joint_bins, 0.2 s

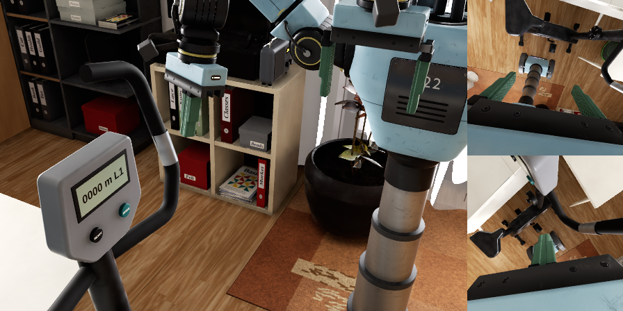R joints -8 133 12 123 117 -62 62, 370 -347 336, 19 -7 -98, -41 -91 -2, 0. L joints 126 3 -89 81 -55 97 -99, 352 -58 450, 0 0 -100, 0 -100 0, 110. Torso joints 444. Camera 969 48 702, -77 -39 -51, -46 89 0

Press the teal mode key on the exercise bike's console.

121 128 133 131 109 135 171 0 128 129 128 129 128 128 128 255 129
